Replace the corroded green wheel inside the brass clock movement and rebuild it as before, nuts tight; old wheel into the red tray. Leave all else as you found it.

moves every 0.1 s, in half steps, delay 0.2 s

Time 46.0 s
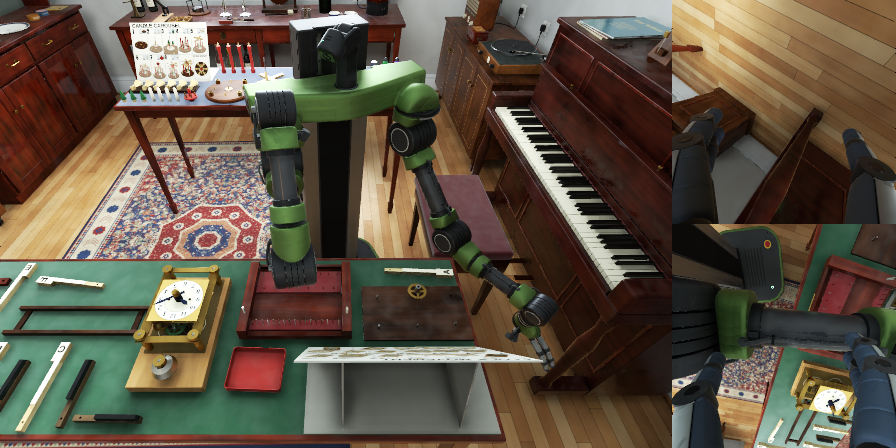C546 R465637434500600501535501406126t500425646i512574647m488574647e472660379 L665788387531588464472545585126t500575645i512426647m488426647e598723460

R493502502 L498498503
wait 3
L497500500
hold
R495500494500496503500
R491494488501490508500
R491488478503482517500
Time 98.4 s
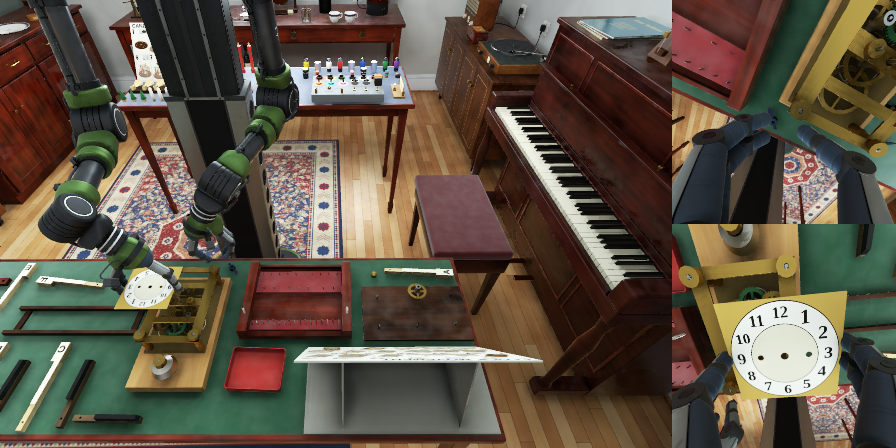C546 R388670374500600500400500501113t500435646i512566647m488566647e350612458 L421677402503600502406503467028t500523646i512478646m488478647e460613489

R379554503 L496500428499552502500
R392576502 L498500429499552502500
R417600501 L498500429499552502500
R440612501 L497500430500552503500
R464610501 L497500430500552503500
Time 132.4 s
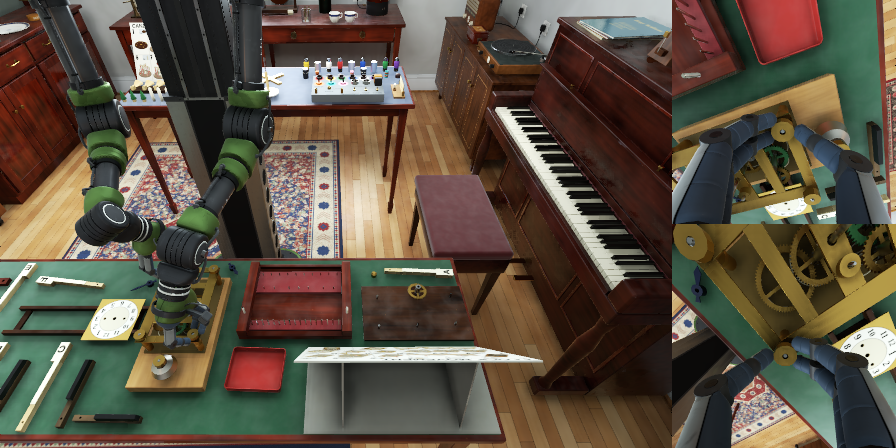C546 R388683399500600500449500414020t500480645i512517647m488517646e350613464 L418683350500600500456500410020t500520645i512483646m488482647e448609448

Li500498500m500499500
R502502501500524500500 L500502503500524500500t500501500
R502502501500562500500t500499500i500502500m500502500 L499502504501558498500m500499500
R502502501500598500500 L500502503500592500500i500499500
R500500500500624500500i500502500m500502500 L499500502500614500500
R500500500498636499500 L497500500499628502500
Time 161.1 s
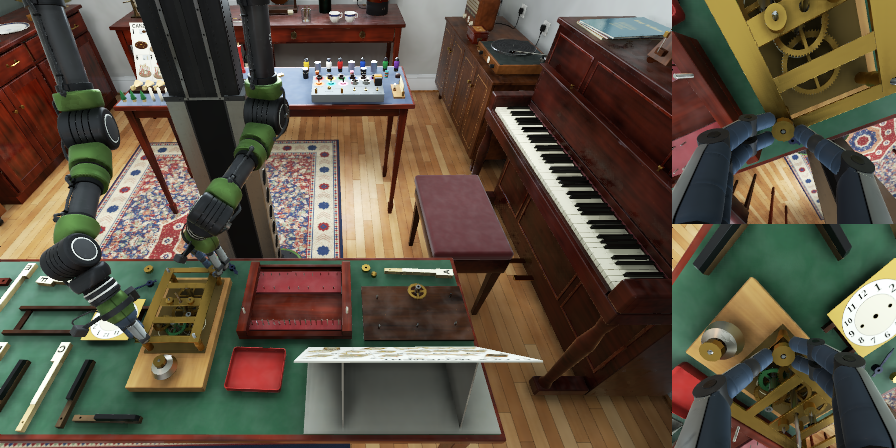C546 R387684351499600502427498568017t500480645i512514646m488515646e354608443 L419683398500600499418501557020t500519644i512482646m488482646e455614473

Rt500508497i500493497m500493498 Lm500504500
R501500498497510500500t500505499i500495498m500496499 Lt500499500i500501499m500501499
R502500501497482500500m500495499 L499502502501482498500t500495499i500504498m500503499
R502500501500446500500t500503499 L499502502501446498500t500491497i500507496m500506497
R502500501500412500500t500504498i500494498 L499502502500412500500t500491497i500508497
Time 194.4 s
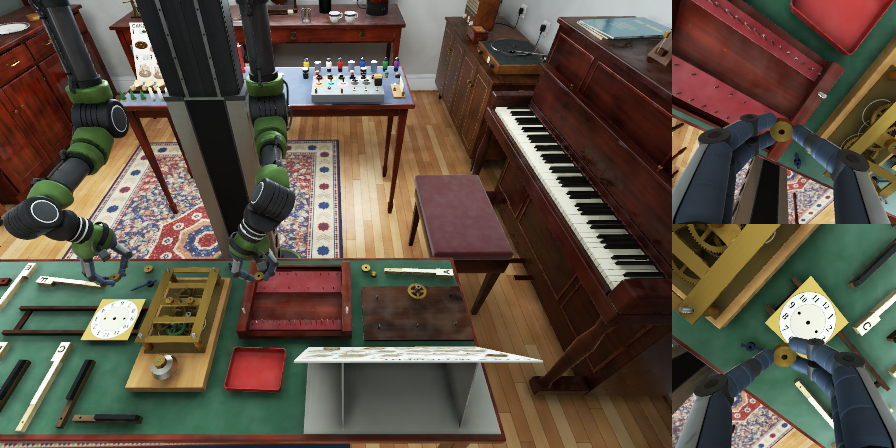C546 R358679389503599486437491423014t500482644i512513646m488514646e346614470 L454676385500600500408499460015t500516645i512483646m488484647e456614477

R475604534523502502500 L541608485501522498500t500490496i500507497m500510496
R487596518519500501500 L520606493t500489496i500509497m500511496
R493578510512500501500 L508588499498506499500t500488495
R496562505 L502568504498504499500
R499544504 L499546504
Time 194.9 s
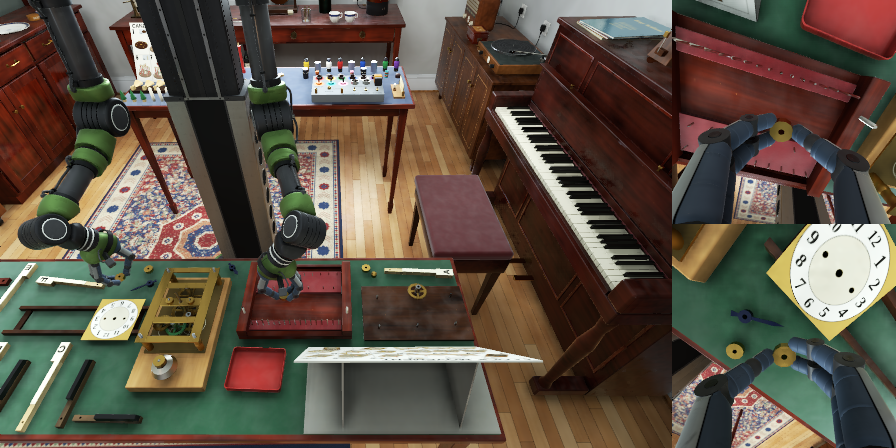C546 R350697400501600498436499423014t500482644i512513646m488514646e345614470 L467691380500600501402500482015t500516645i512484645m488484647e460613463

R499528502 L499528504498498499500t500491497i500507498m500509497
R500516503 L499516502t500493497i500506498m500508497
R500508500t500507498i500493498m500492497 Lt500495498i500505499m500506498
Rt500502499i500498499m500497499 Lt500498499i500502499m500502499
Rt500499500i500501500m500501500 L500502500t500501500i500499500m500499500
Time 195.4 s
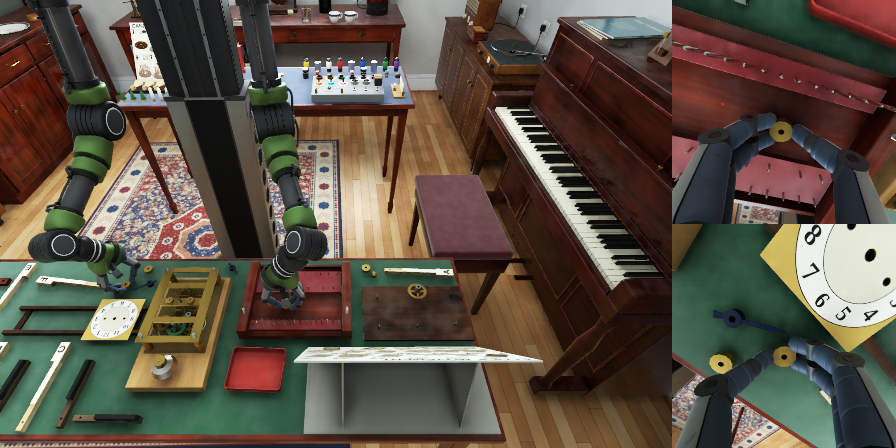C546 R350705401500600500436500423014t500482644i512513646m488514646e345614465 L467700380500600500402500482015t500516645i512483646m488484647e461613460

Rt500498500i500502500m500502500 Lt500501500i500498500m500498500
Rt500497500i500504500m500504500 Lt500502500i500496500m500496500
Rt500497500i500504500m500504500 Lt500503500i500495500m500495500
Rt500497500 Lt500506500i500494500m500493500
Rt500499500i500506500m500505500 Li500497500m500493500
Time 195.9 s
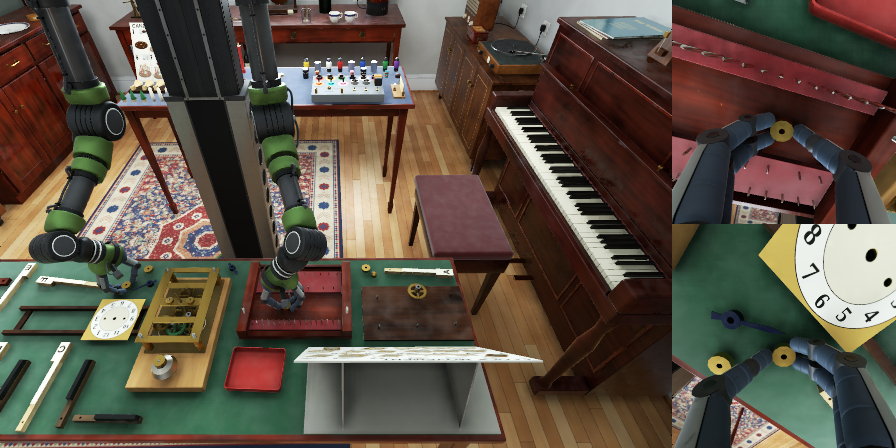C546 R350706401500600500436500423019t500479644i512515646m488516646e345614465 L467701380500600500402500482019t500518645i512481646m488482646e461613460

Lt500505501i500499501
Rt500499501m500504501 Lt500502501
Lm500500501
R499500502 Lm500502500
Rm500501500 L499500502t500501500
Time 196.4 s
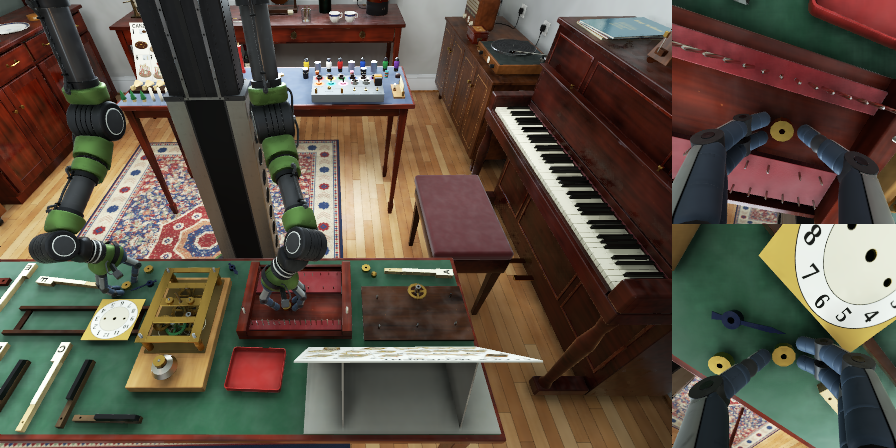C546 R350706401500600500436500423029t500476645i512522646m488522646e345614465 L467701380500600500402500482031t500524645i512477647m488475646e461613460

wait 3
R500484503 L500486503
R502470501 L500470503
R502462501 L500462503
R500464503t500496500i500505500m500505500 L499460502t500496500i500505500m500504500
R500468503497500500500t500487500i500513500m500513500 L497450500t500495500
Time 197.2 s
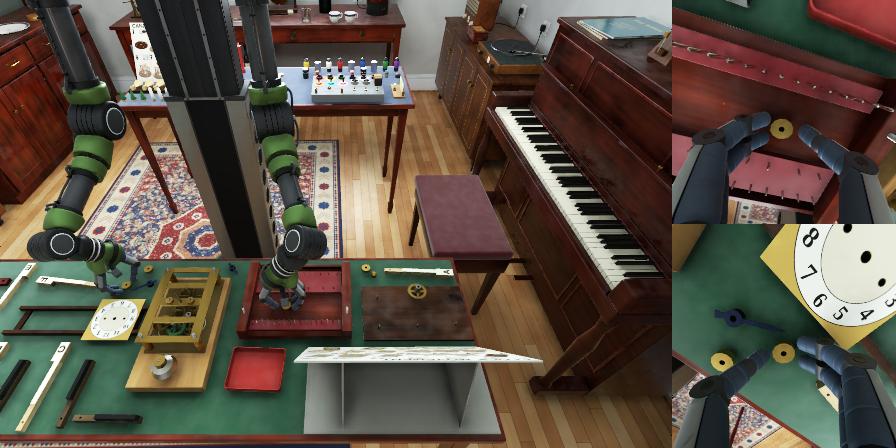C546 R350703401500600500436500423030t500476645i512523646m488523647e345614466 L467699380500600500402500482031t500525645i512477647m488476646e461613461

R499466502496500499500t500479500i500521500m500521500 L491432498t500495500i500505500m500504500
R502458501490500500500t500474500i500526500m500526500 L479406495t500499500i500501500m500501500
R504446501484498498500t500473500i500528500m500528500 L467390491t500496499i500504499m500503500
R510436500478498499500t500472499i500528500m500528499 L460394490t500499500i500501500
R515430496477496498500t500479500i500521500m500521500 L460410490t500496499i500504499
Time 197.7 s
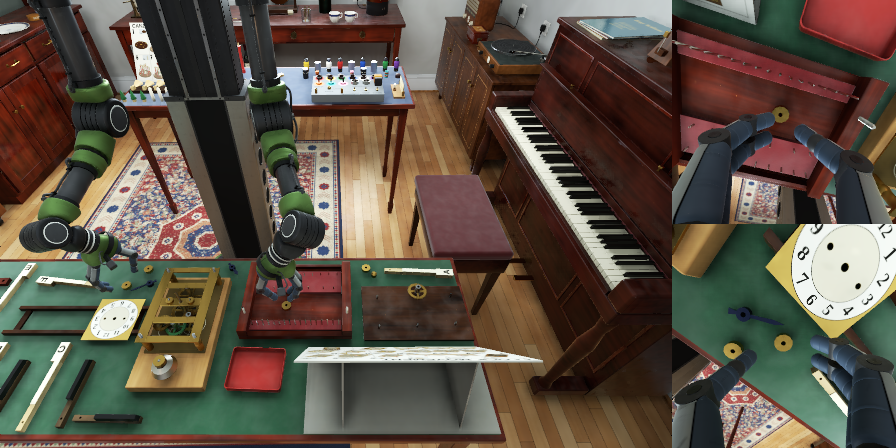C546 R350696401500600498436498423067t500457646i512541647m488542647e345614470 L466687380500600500402500482022t500520645i512482647m488480646e460613464

R523430492478496499500t500485499i500516499m500515499 L470440493t500500501i500499500
R531434488481494499500i500508500 L481468496
R539440484484492498500
R545446479487492498500t500499500
R552454476490490497500
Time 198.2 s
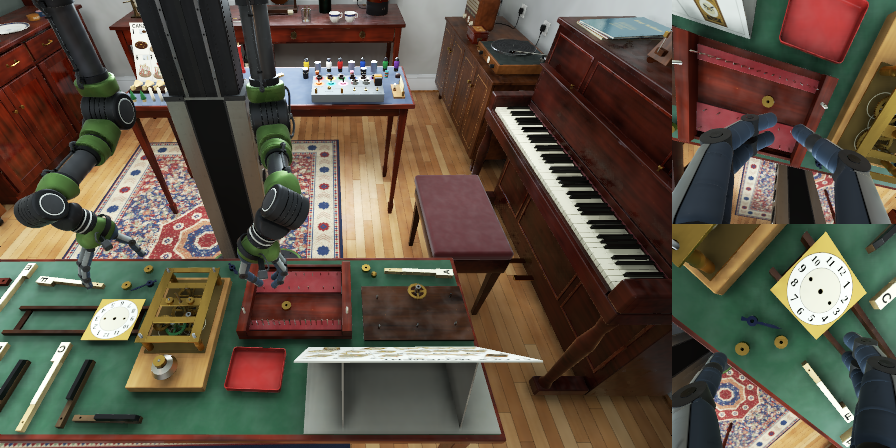C546 R353682399501599483438488423126t500426645i512573646m488573646e346614480 L459670378501600500402501482018t500518646i512483646m488483646e458614466

R556462474492488497500
R561468471495488496500 L500500503
R565476469498486496500
R568482468500486497500
R568490468500486497500
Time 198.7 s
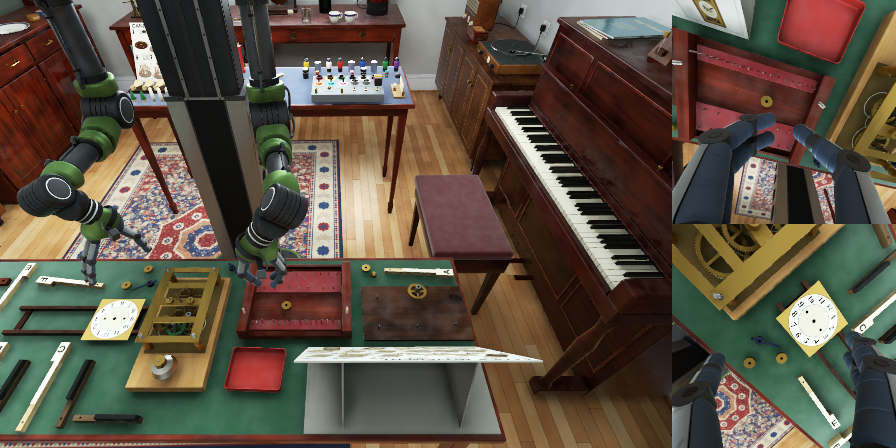C546 R362673395504597477443483420126t500425645i512574647m488574646e345614479 L459670377500600500402500482019t500519646i512482646m488483646e458614465

R569494467501486498500
R569498467501486498500
R569500467503486500500
R569500467504486501500
R569500467504486501500
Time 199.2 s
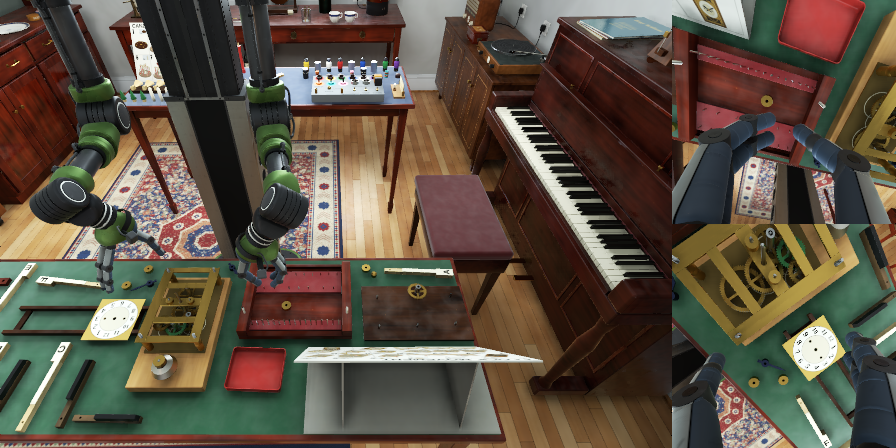C546 R377670387508597478451484414126t500425645i512574647m488574646e347614470 L459670378500600500402500482019t500519646i512482646m488483646e458614466

R569500467504486501500
R569502467506486502500
R566502467509488504500
R563502469509488504500
R557504473511490505500
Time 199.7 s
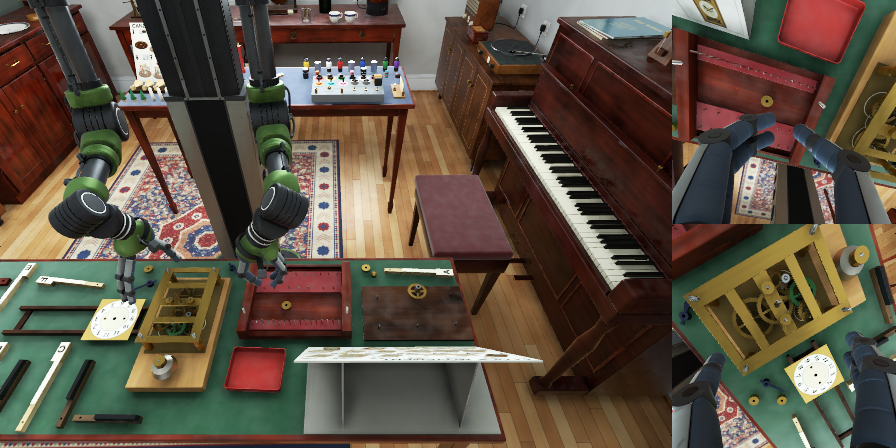C546 R391670381509598482460486410126t500425645i512574647m488574646e352612457 L459670378500600500402500482019t500519646i512482646m488483646e458614466

R547510477511492505500
R535516483514492505500
R523520489515496506500
R515522493517496507500
R508520496514498508500
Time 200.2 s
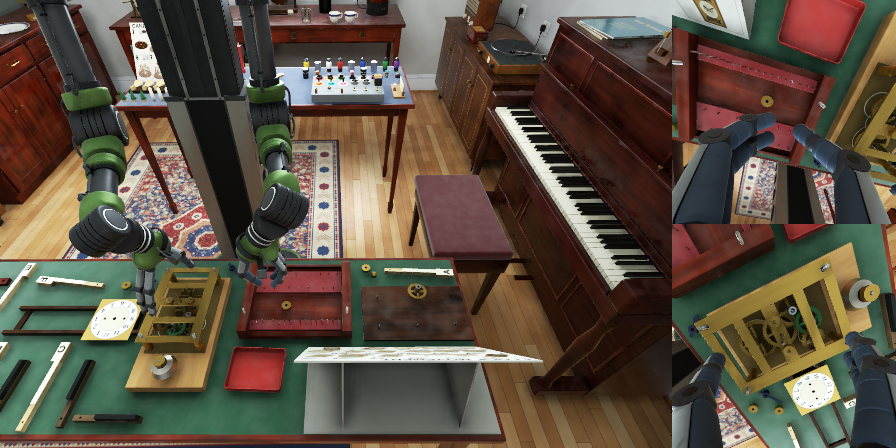C546 R402672375505599490466492406126t500425645i512574647m488574646e359608444 L459670378500600500402500482019t500519646i512482646m488483646e458614466

R503518500511500505500
R500512500506500505500
hold
R499504502502500501500
hold
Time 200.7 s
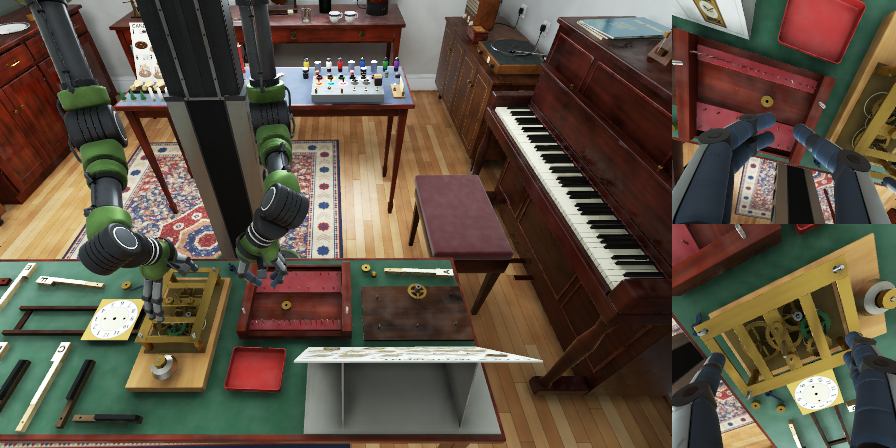C546 R404675374501600499468499405126t500425645i512574647m488574646e363604436 L459670378500600500402500482019t500519646i512482646m488483646e458614466

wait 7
R498502503
hold
hold
hold
R496514502500490500500
R493530502500480500500
R493542502500470500500
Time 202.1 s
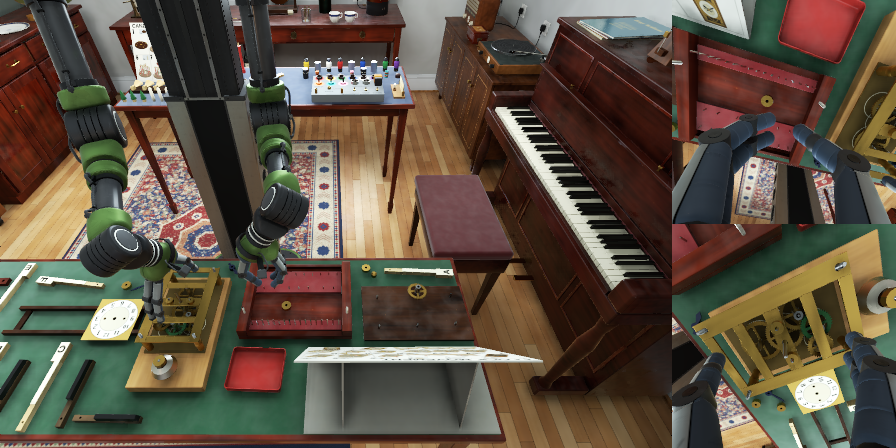C546 R404676374500600500468500405126t500425645i512574647m488574646e364603435 L459670378500600500402500482019t500519646i512482646m488483646e458614466

R493546502500468500500
R493542502500470500500
R496536502500472500500
R499530502500474500500
R498528503500476500500
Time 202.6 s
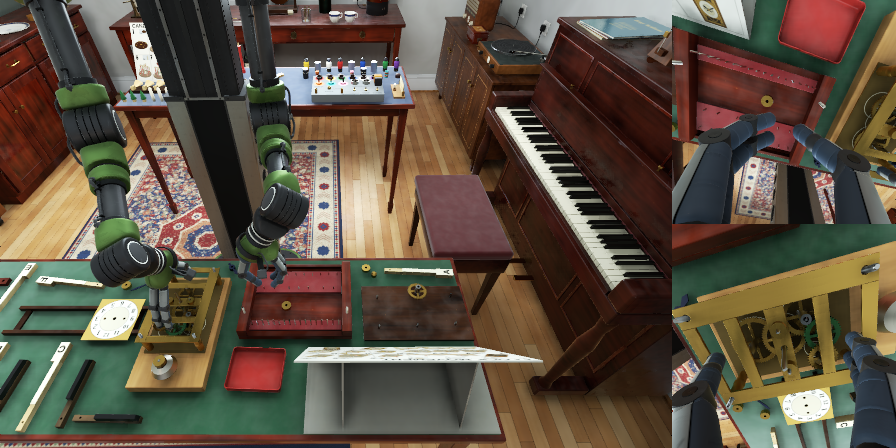C546 R403683375500600500486500401126t500425645i512574647m488574646e366601432 L459670378500600500402500482019t500519646i512482646m488483646e458614466

R499520502500482500500
hold
hold
Rt500505500i500496499m500495500
Rt500513500i500488499m500487500
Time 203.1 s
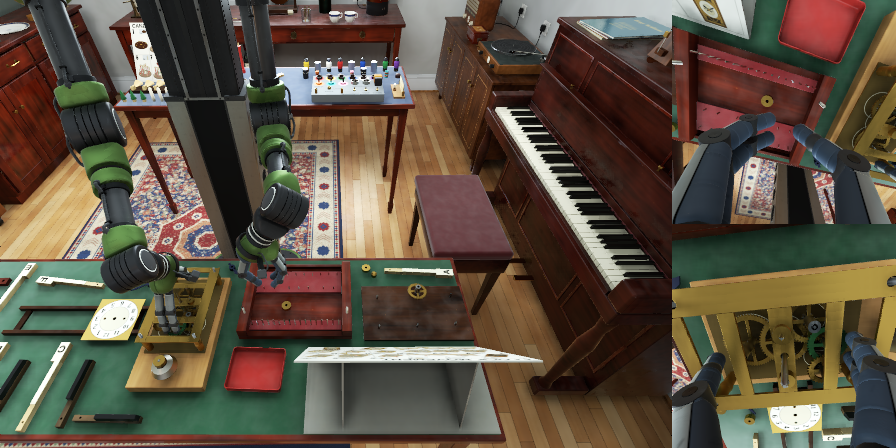C546 R403687375500600501499501400126t500425645i512574647m488574646e368598429 L459670378500600500402500482019t500519646i512482646m488483646e458614466

hold
Rt500511500i500489500m500490500
Rt500506502i500496502m500495502
Rt500519504i500486504m500485504
Rt500532503i500476504m500475504
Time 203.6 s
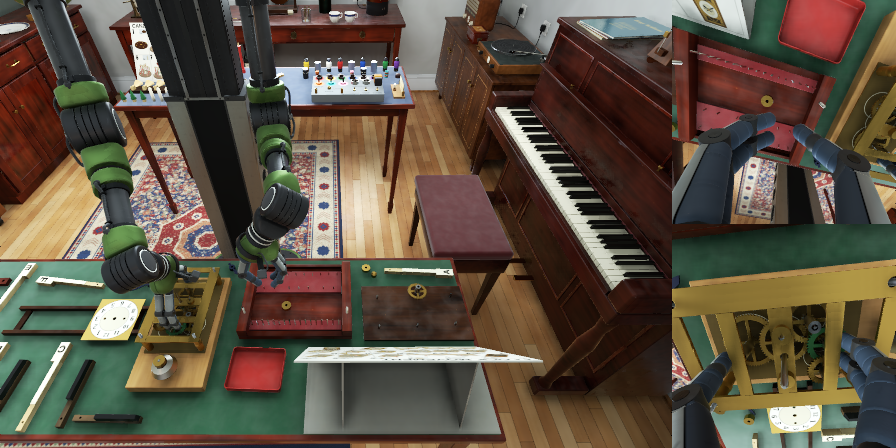C546 R403688375500600501500501400112t500435645i512564646m488564646e368598428 L459670378500600500402500482019t500519646i512482646m488483646e458614466

Rt500533502i500475503m500474503
Rt500535501i500473502m500472502
hold
hold
hold
R499484502
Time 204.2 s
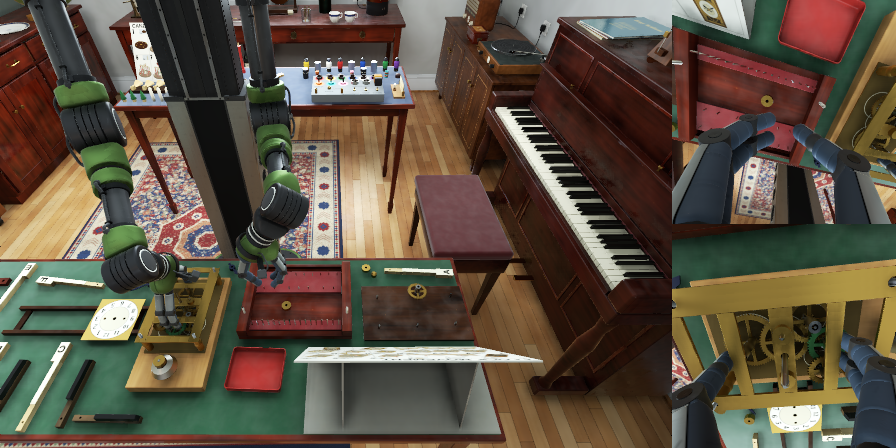C546 R403687375500600501500501400109t500437646i512563647m488563647e368598428 L459670378500600500402500482019t500519646i512482646m488483646e458614466

R499468502
R499466502
R499476502498502499500
R500482503500512500500
R502474501500524500500
R500470500500532500500
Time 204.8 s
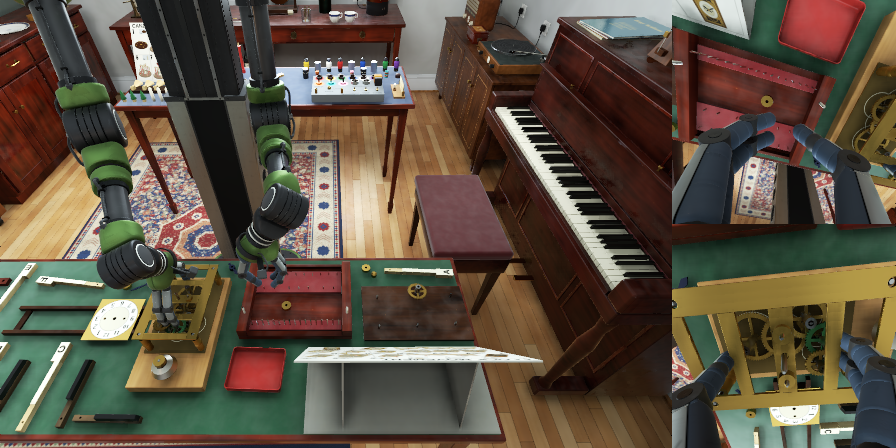C546 R403683375500600500499500400109t500437646i512563647m488563647e367600431 L459670378500600500402500482019t500519646i512482646m488483646e458614466

R499470502500536500500
R498472503500538500500
R499470502500538500500
R499468502500538500500
R499466502498532499500
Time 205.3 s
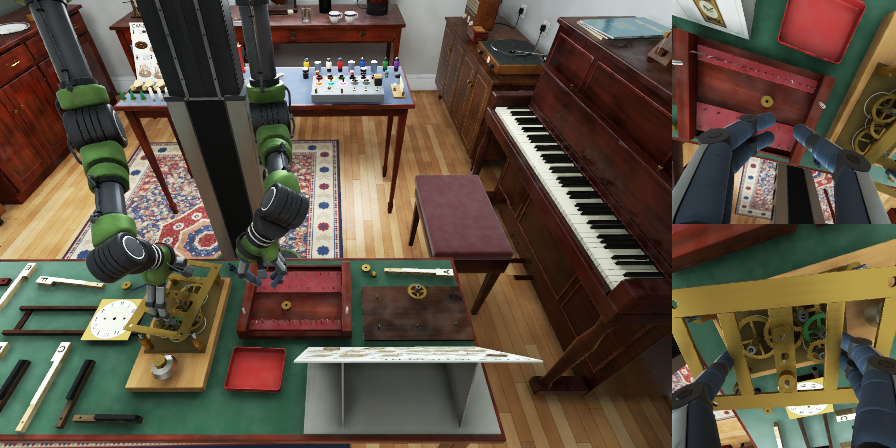C546 R403679375500600500480500402109t500437646i512563647m488563647e365602434 L459670378500600500402500482019t500519646i512482646m488483646e458614466

R498466503491522496500
R494468505484508491500
R484474508477494488500
R475480511472484487500
R465488511470476490500
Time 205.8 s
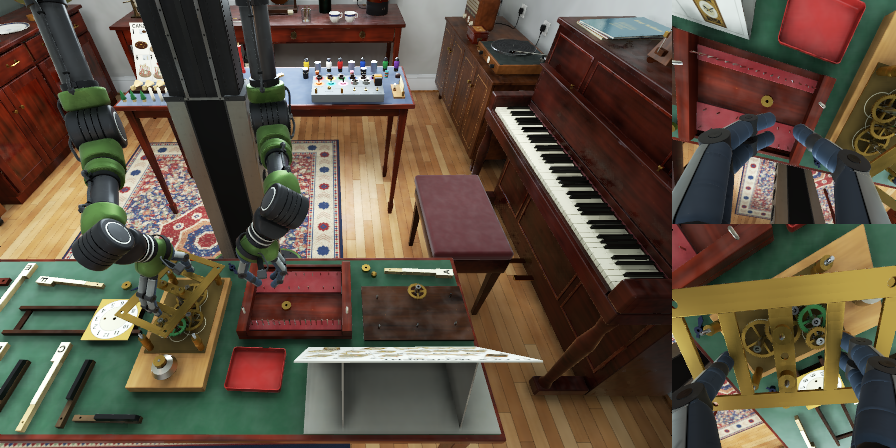C546 R403672375502600497461498408109t500437646i512563647m488563647e361606439 L459670377500600500402500482019t500519646i512482646m488483646e458614466

R459494512470472493500
R456498512471468496500
R453500513471466499500
R449500515472464504500
R444500516474462508500
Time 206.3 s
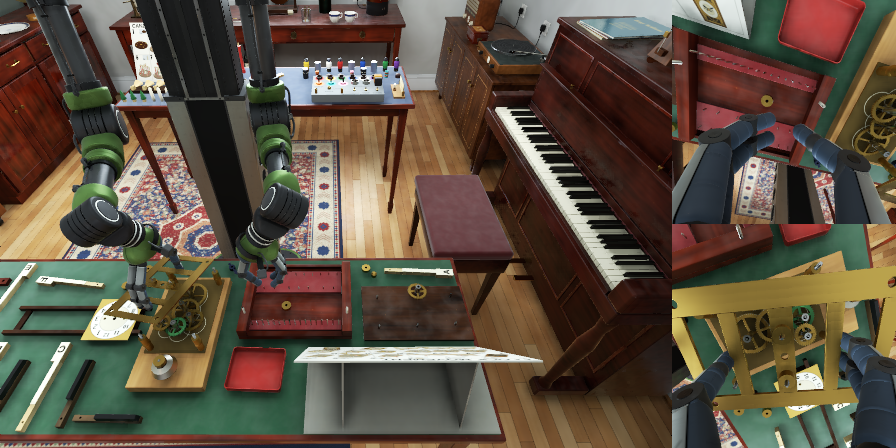C546 R397670376510598480472484405109t500437646i512563647m488563647e355611452 L459670378500600500402500482019t500519646i512482646m488483646e458614466

R441498516476458512500
R439498515478458516500
R438498514483456520500
R436500513486456522500 L494502501
R435500514489456524500 L471502496500504500500
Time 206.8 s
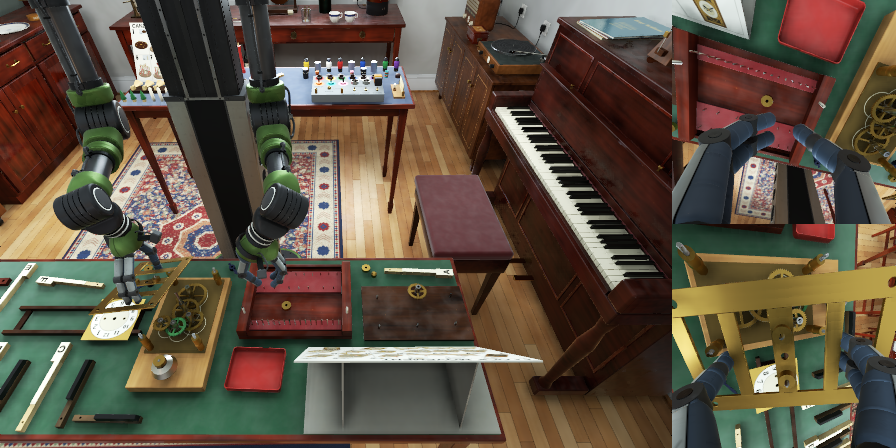C546 R386670378514593465502464407109t500437646i512563647m488563647e350613463 L459670378500600500402500482019t500519646i512482646m488483646e458614466

R438498514491458526500 L441502489500510500500
R437498515495458526500 L404502482498516499500
R438498514497458528500 L379502476500518497500
R436500513500456527500 L363502474500520497500
R438500514503456527500 L359502473500522497500
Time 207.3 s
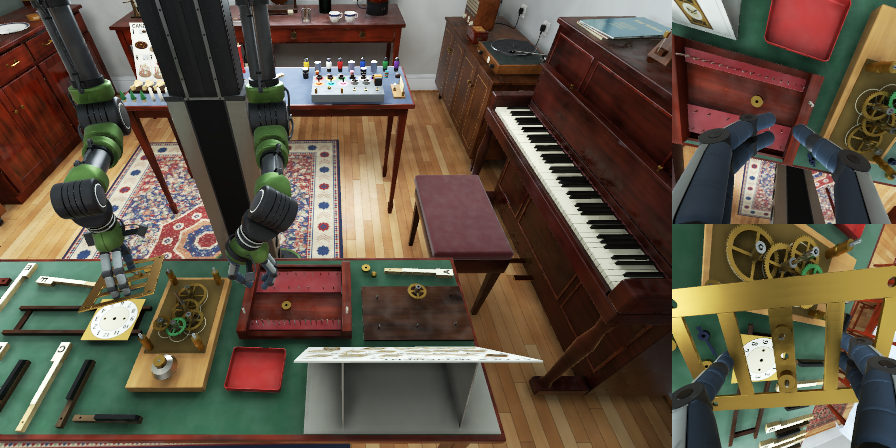C546 R373670380511592462535460415109t500437646i512563647m488563647e348614469 L451670376501600500401501486019t500519646i512482646m488483646e458613464

R439498512507456525500 L357502472500522497500
R439498512509458524500 L356502473498522499500
R442498512515458523500 L356502473498522499500
R442498512518458523500 L357504472498522499500
R445498511523460519500 L361516472500522497500
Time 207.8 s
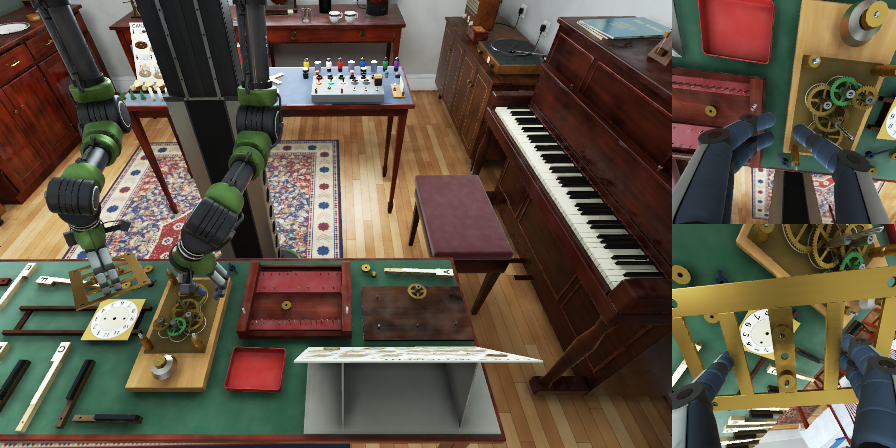C546 R361670382506594466565471430109t500437646i512563647m488563647e347614472 L424670370504600500400504501019t500519646i512482646m488483646e453612455

R446498510525460516500 L370532474501520498500
R450496508528462513500 L403552483500514500500
R454498506530464510500 L440564491500508500500
R464506506531472505500 L471554499
R475512504528480503500 L490534500499502502500
